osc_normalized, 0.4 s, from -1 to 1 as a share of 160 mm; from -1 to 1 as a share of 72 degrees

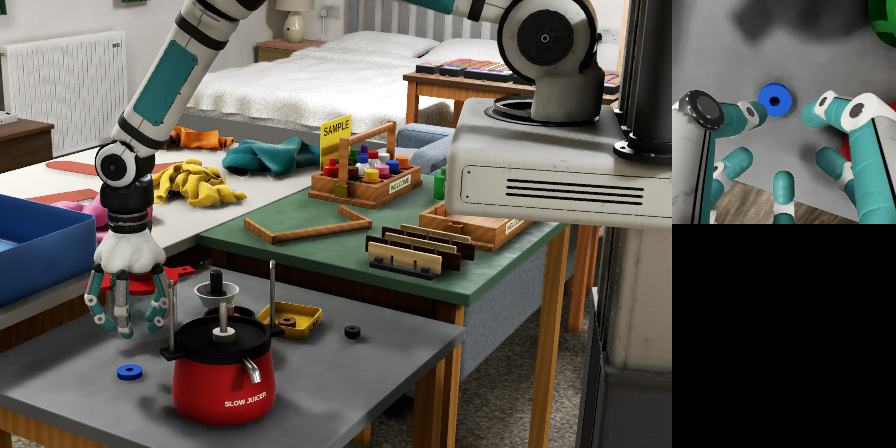R 646 -45 96, -1 0 -100, -68 73 1, 52, tips 0 -34 147, 32 -10 147, 20 27 147, -20 28 147, -32 -10 147. Base. Camera 100 1291 712, 16 -94 -31, -98 -18 3

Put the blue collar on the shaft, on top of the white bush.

[0.042, -0.013, -0.132, 0.002, -0.001, 0.000, 0.34, 0.000, 0.000, 0.000, 0.000, 0.000, 0.000, 0.000, 0.000, 0.000, 0.000, 0.000, 0.000, 0.000, 0.000, 0.000, 0.000, 0.000, 0.000]
